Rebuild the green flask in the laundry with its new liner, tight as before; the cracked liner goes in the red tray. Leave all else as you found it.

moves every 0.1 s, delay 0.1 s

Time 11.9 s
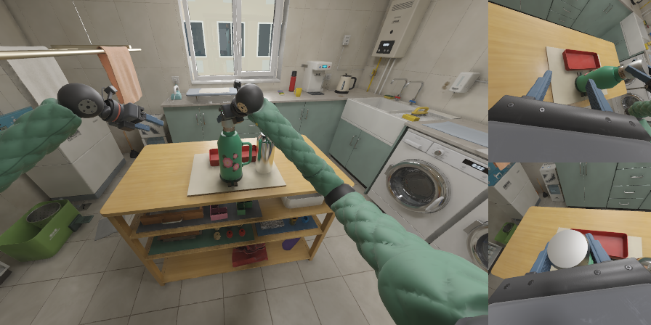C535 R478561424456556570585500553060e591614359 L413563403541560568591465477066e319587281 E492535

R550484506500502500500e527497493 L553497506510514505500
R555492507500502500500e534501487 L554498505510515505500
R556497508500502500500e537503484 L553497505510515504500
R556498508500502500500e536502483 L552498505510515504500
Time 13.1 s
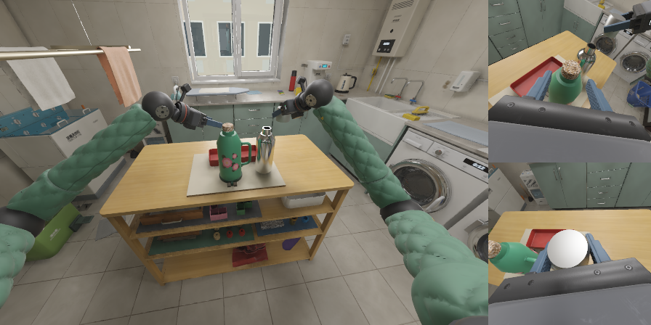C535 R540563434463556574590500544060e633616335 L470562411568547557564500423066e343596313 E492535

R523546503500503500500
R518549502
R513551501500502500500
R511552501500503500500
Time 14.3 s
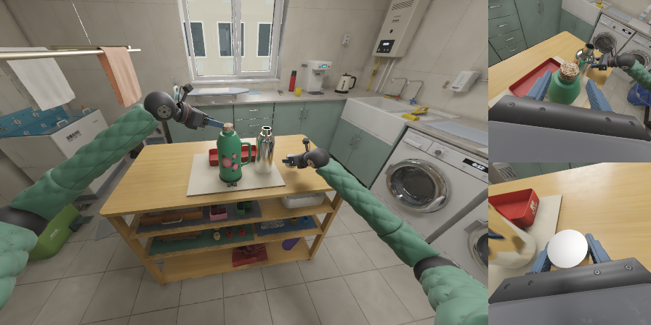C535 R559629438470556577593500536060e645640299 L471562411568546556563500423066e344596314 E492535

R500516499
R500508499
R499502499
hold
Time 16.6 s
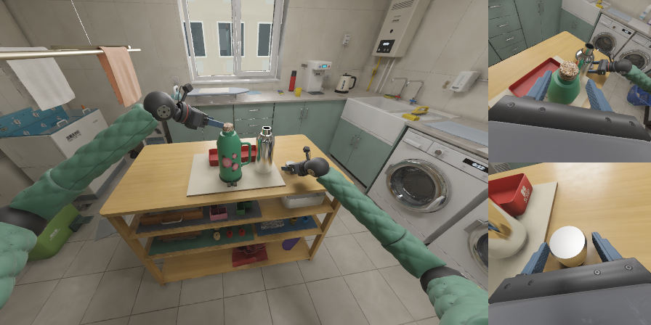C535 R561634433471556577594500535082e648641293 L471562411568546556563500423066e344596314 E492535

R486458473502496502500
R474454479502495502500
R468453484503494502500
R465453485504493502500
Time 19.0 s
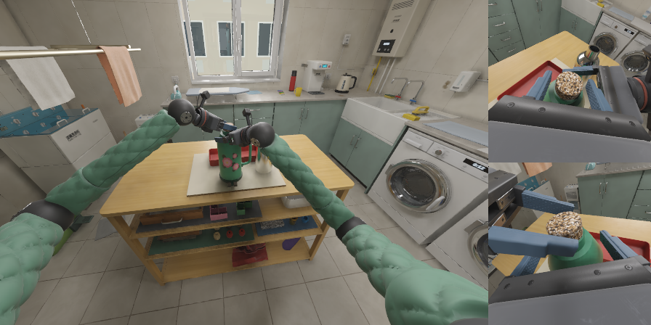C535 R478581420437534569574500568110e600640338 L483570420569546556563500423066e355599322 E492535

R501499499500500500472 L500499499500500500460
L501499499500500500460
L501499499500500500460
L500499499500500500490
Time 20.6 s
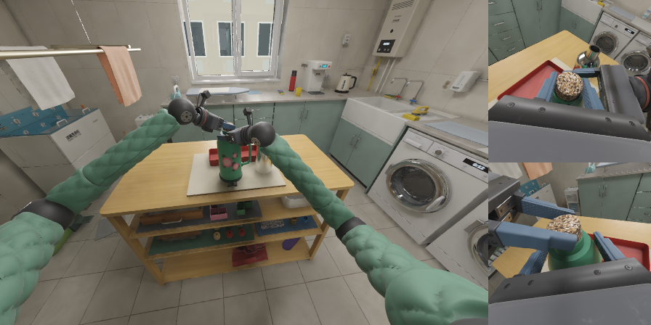C535 R479579420436532570574501567088e600640337 L483569421568547556563500423046e355598322 E492535

R499506500 L495467498500498500500
R499505500 L479471499500495500500
R499504500498500498523 L463480498500491500500
L456503497500489500500e478507478
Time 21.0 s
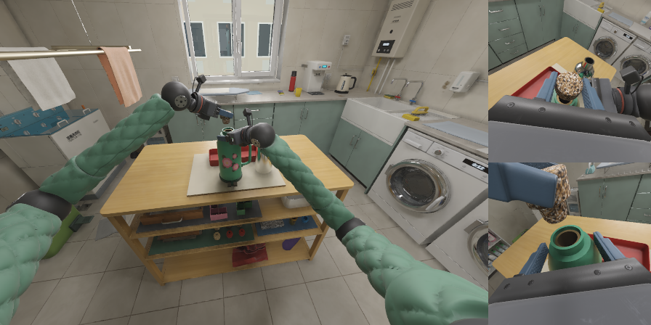C535 R478579421436532570574500567087e600641338 L479555421567546559566500425046e353591325 E492535

L458526496500488500500
L461541497500488500500
R502496497 L464541496500488500500
R507494492 L465543496500488500500
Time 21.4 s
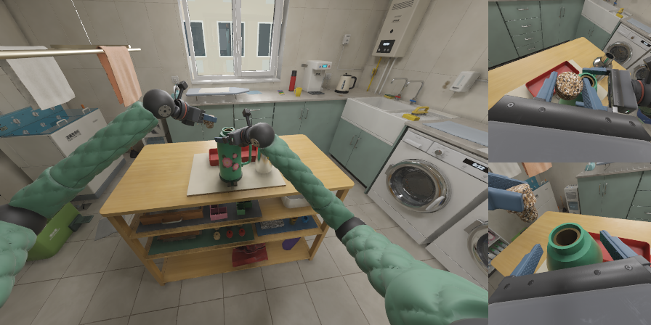C535 R478581420437534569574500568110e600640337 L461563419556546569578500437046e343596312 E492535

R513491485 L466542496500488500500
R522487477499501500500 L465542497500488500500e489524470
R527484472497503500460 L465542497500488501500e490524470
R522483479492507500460 L464544497500488501500e492523471
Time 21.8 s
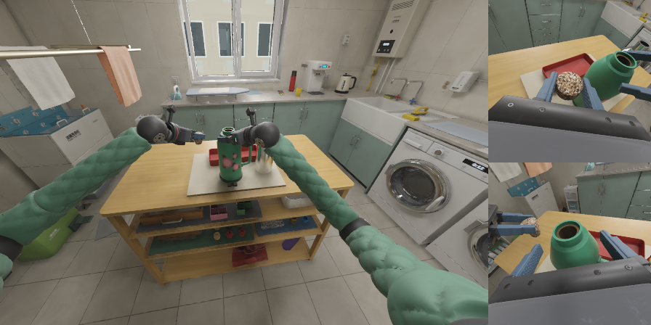C535 R483578415437535570574500567110e605640336 L446582418543545578588499452046e335605298 E492535

R512484489487510500460 L464544496500487500500
R504486498485512499464 L463543497500487500500
R501489501485513499500 L463543497500488500500
R500490502485514499500 L465542496500488500500
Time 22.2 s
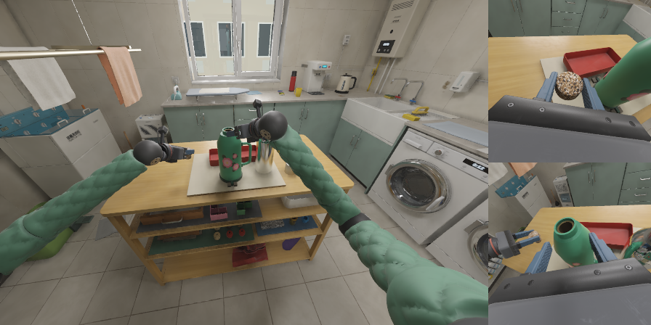C535 R489572410446546571582510556070e602635342 L430601418528546584595500469046e331613285 E492535

R500489501485513499500e481473526 L465543495500488500500e499521474
R500488501485513499500e496460527 L469542496500489500500e502521478
R502489502485513499500e505452527 L475541497500491501500e504520481
R501490502485513499500e505450525 L485535498500494501500
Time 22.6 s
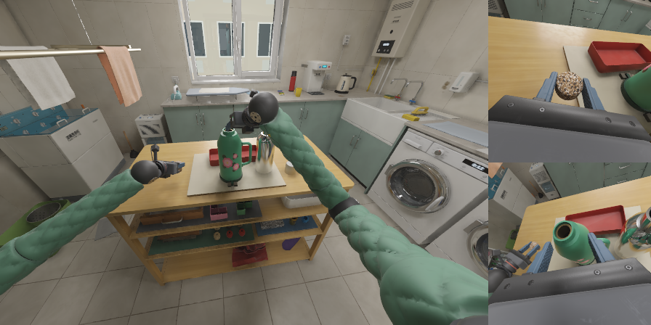C535 R489568411461562568591519536068e596623352 L415620416514546588599499484046e329620273 E492535

R500491501485513499500e503453522 L494527499
R499492502485513499500e502455519 L499517499
R498493502485512499500e500455517 L501509499
R497494503485513499500e501457515 L501503499
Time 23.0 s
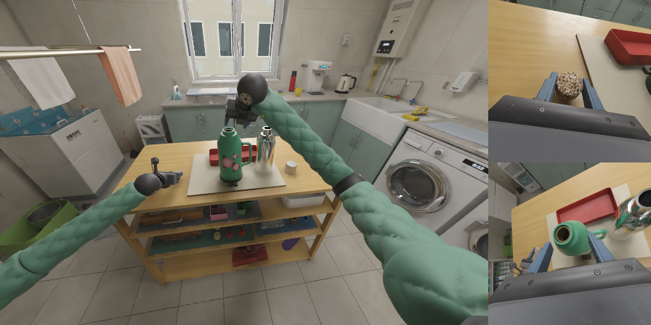C535 R488565412474576559597523513068e597602362 L411633416509546588599500490046e330626268 E492535

R497495503485513499500e499459513
R496498504485512500500e497461511
R495499504485513500500e496461510
R495500505485513499500e494461509
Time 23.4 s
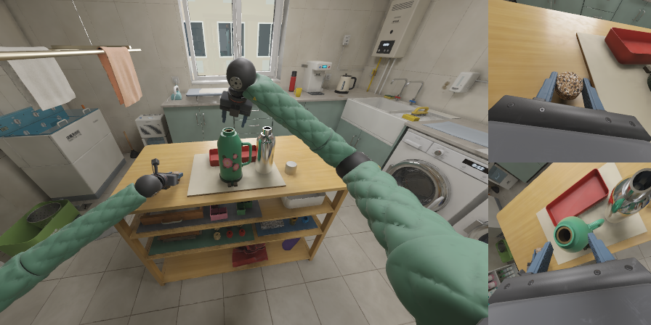C535 R486564414485588545597522490068e597584368 L411633416509545589599500490046e330626268 E492535

R494499505486512499500e494465507
R494500505486512500500e493466506
R494501505485513500500e490465506
R494500504486512500500e489471505
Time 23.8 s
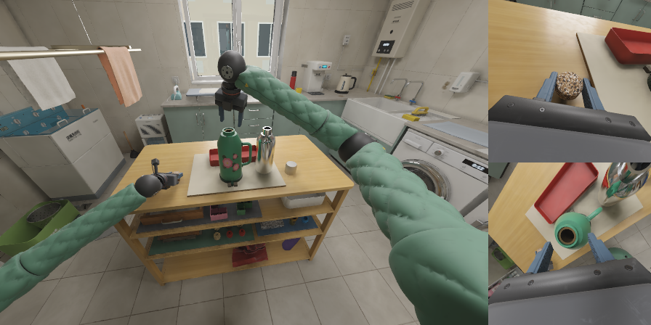C535 R483565416493596527593516467068e596567371 L411633416509545589599500490046e330626267 E492535

R494499503488511500500e487478504 Le503502504
R496499503490509500500e489483504
R498499502493506500500e491490503
hold
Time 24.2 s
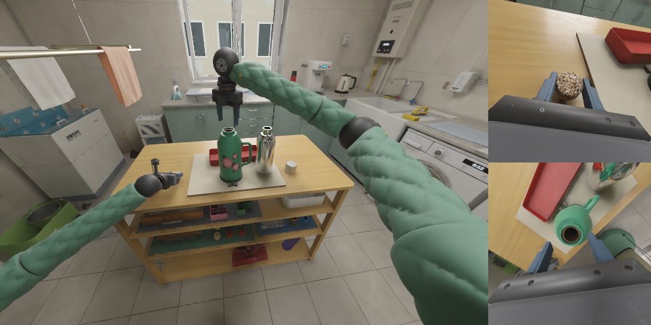C535 R481565418497600509586507450068e593556372 L411633416509546589599500490046e330626267 E492535

R500499499
hold
hold
hold
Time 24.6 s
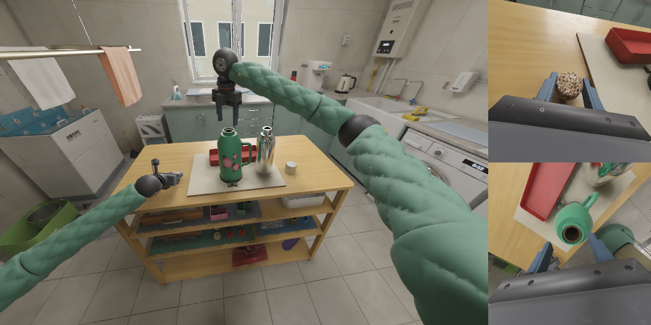C535 R480565419497600507585506448068e592555372 L411633416509545589599500490046e331626267 E492535

hold
R503499499
hold
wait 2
R501499499499516501500e502477499 L502500499500500500520
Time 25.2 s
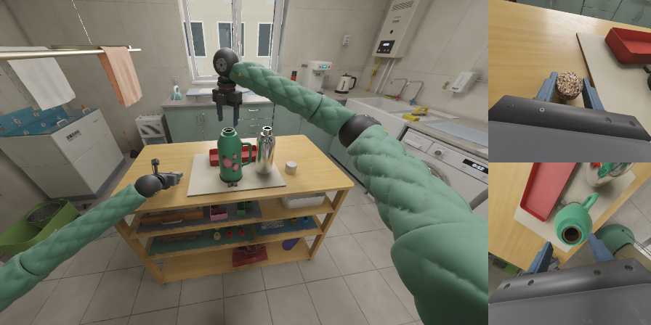C535 R481565419497600507585506448068e592555372 L411633416509545589599500490046e330626267 E492535

R501499499499531502500e510454495
R503496499499538502500e509456494
R503497498499537502496e500480498 L501498499
R502501499499526502500
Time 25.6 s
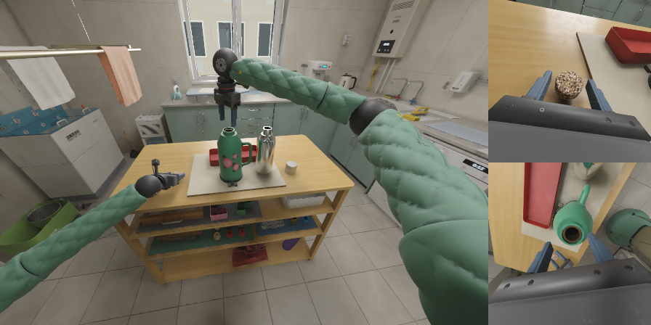C535 R481565419498600506561506421068e596541370 L411634416509545589599500490066e331626267 E492535

R501505499499515501500
R501509499498512500500
R501512498497514499500
R502514498497516499500
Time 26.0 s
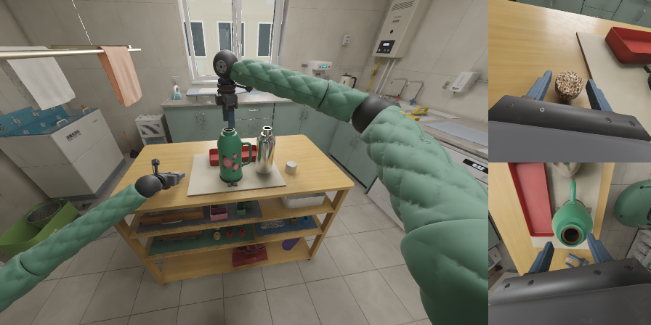C535 R481568419498600505535505406064e596540370 L411634416509546589599500490066e331626267 E492535

R502514498497516500500
R502512498498514500500
R501508498498510500500
R501506498499506500500
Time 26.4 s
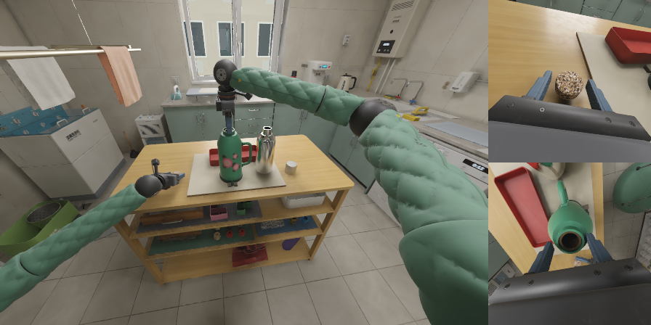C535 R481574418500600501513501401064e596543370 L411634416509546589599500490066e331626267 E492535

R501504499
R501502499500501500500
hold
hold
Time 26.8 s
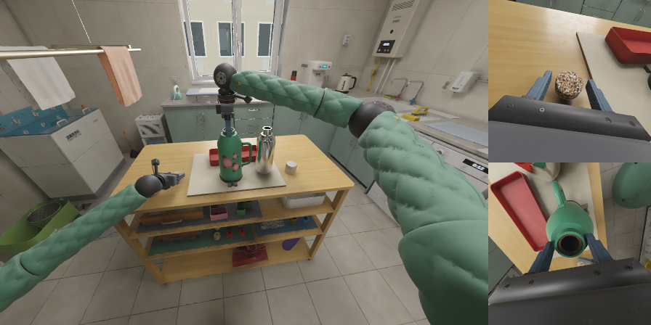C535 R481576418500600500507500400064e596544371 L411634416509546589599500490066e331626267 E492535

R502498499500500500460
R502498499500500500460
R501498499500500500460
R501499499500500500460
R501499499500500500490
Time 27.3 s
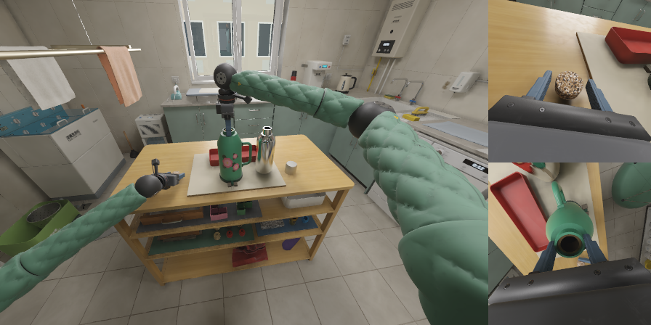C535 R481576418500600500507500400052e596544371 L411634416509546589599500490066e331626267 E492535

R501499499500500500490
R501499499500496500490
R501499499500477500500
R501499499500455500500 L501498498
R501499498500442500500 L500495492
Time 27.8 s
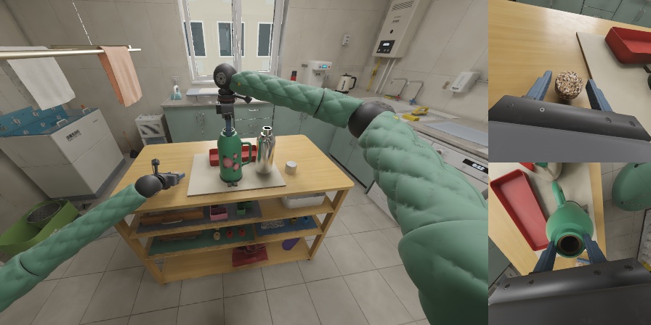C535 R481576418500600500518500402052e596545371 L411634416509546589599500490066e331626267 E492535

R501499498500441500500 L499491485
R501499498500443500500 L499486476
R501499499500444500500 L499480469500501500494
R501499499500443500500 L504468471499503500500
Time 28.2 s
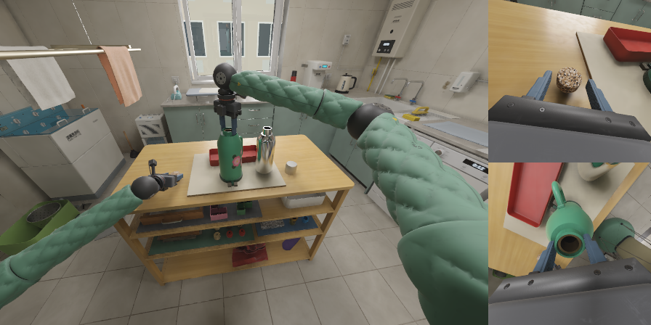C535 R481576418500600500585500448052e596546371 L410631410509546589599500490066e328624263 E492535

R501499499499444500500 L509459478498506500500
R502500499499444500500e495503502 L514454487498508501500e491477511
R502500499499444500500 L517453494498510501500e495480517
R502500499500444500500 L519451496498510501500
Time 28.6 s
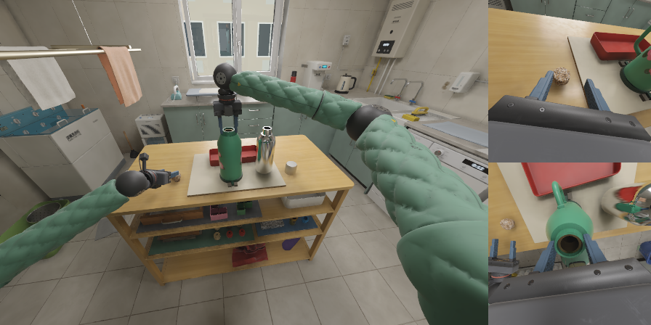C535 R481576419500600500596500529052e596547371 L413616401516547587598500482060e321614262 E492535

R502500498500444500500 L519450496498510501500
R502500498500443500500 L519450496498510500500
R501500499500443500500 L518451496498510500500
R501500499500443500500 L517454495498510500500
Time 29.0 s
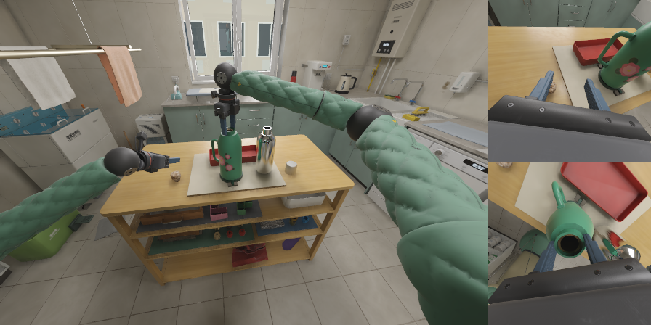C535 R481576418500600500544500590052e596547371 L421596399527550582595500468060e320603270 E492535

R502500499500443500500 L515459495498509501500
R502500499500443500500 L512469497499507501500
R502501499500442500500 L509478498499505500500
R501501499500443500500 L505489498
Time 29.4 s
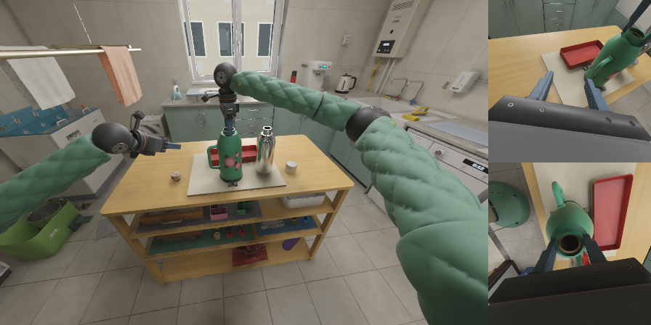C535 R481576418500600500463500593052e595548371 L426579398537552577590500457060e319595277 E492535

R501501499500443500500 L502494499
R501501499500443500500
R501501499500444500500
R501501499500443500500
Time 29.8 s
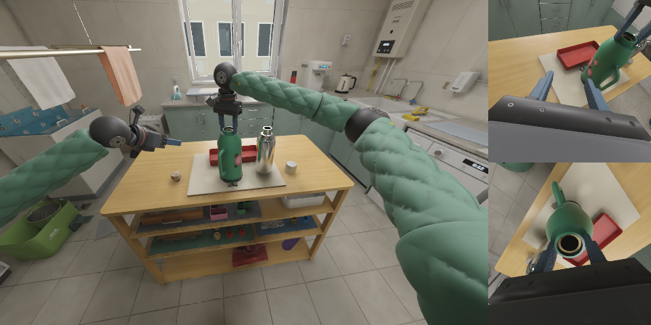C535 R481576418500600500406500535052e595549371 L427576398539553576589499455060e320594278 E492535

R502501499500444500500e494502502 L501499499
R501502499500444500500 Le504506503
R501501499500446500500
R501500499500458500500e497488500
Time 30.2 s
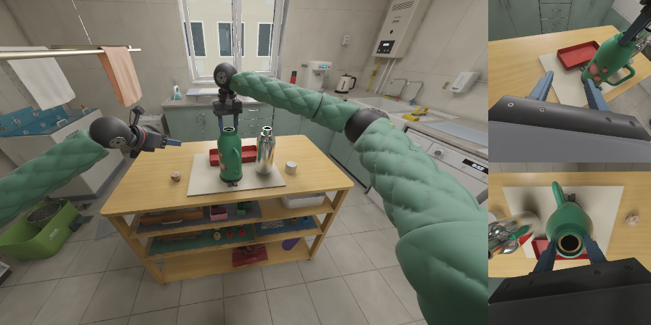C535 R481576418500600500411500454052e595550371 L427577398539553576589500455060e320595278 E492535

R501499499500473500500e499482499
R501499499500487500500
hold
hold
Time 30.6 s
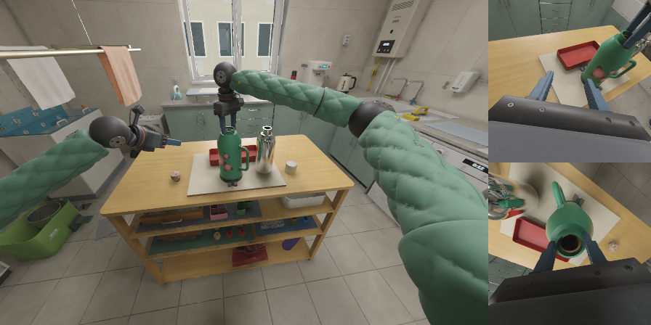C535 R481575418500600500439500420052e596544371 L427576398539553576589499455060e320595278 E492535

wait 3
L502498499
L503498499
hold
hold
